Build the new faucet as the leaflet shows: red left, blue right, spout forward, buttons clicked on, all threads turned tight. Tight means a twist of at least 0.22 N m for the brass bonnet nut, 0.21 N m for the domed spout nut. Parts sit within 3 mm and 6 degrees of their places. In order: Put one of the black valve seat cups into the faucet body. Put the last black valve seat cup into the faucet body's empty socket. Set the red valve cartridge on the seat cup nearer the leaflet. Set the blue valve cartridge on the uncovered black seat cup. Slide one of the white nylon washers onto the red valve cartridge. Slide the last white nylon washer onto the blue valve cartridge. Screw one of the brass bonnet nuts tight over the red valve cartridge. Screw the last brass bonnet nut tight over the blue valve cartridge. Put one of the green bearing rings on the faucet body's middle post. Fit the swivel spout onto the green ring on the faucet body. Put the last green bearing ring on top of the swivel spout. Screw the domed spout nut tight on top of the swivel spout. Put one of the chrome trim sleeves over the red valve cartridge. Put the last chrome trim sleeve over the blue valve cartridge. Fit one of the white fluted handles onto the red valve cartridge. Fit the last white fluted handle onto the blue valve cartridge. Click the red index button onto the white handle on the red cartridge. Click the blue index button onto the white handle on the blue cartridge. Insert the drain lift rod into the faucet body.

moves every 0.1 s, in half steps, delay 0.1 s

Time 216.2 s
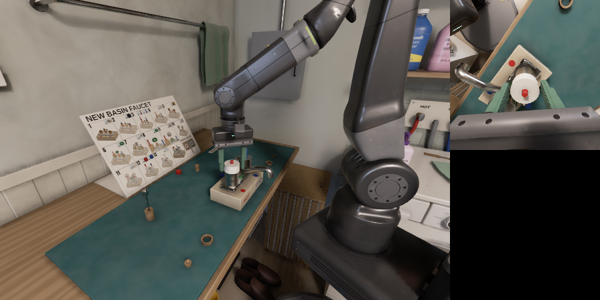C526 R503581385500600500403500476055e564460354

R502450520
R500456544500500500503
R497472572
R497488594
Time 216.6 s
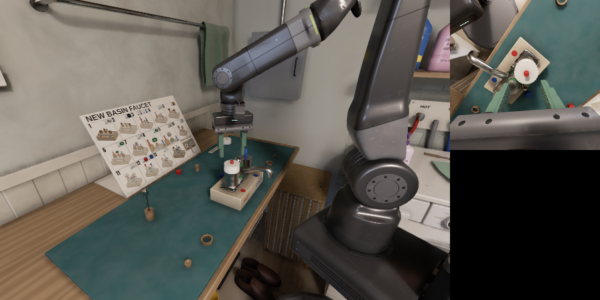C526 R502572394500600500403500476057e567460356

R498500604
R500504604
R500506604
R498508604
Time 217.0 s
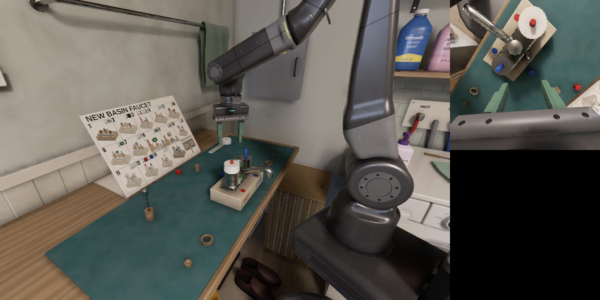C526 R502572417500600499403500476058e559463365

R498510602
R498512602
R498514602
R498514602
